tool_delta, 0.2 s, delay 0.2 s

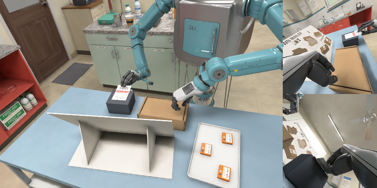R -157 592 832, -56 24 -79, -6 -97 -25, 0, tips 15 40 125, 21 54 125, 5 54 126. L 104 550 593, -7 97 25, 96 0 30, 12, tips 16 -28 125, 21 -56 126, 4 -54 125. Base. Camera 676, -7 62 78, 99 11 0

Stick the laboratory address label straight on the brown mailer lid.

R523549488499499500501t502519491i499487495m500490496 L500500500500500500488t499491500i500506500m500503500
